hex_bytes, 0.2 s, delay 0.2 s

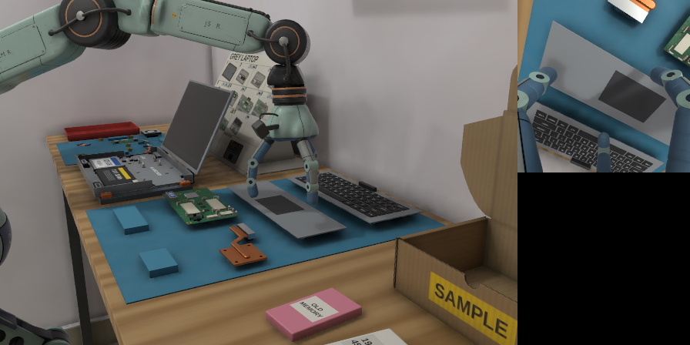R 55 284 861, 3 99 -11, -40 12 91, 123, tips 0 -70 147, 60 35 147, -60 35 146. Base. Camera 345, 0 28 96, 100 2 0

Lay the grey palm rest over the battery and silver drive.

8008008008038007F5212800800800800800800800800800800800800
